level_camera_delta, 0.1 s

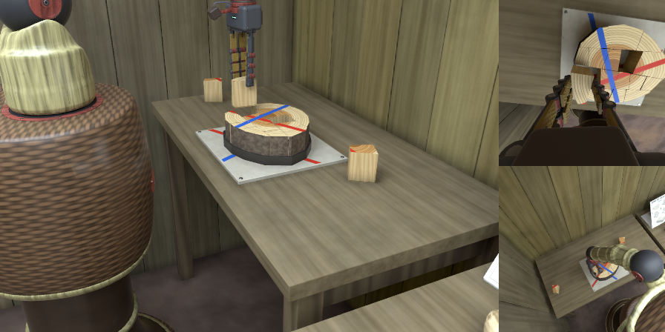R -18 328 1184, 0 100 0, 54 0 -84, 37. Base. Camera 497, -1 44 90, 100 1 0

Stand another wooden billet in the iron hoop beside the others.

R500503500499500500495 B500500500
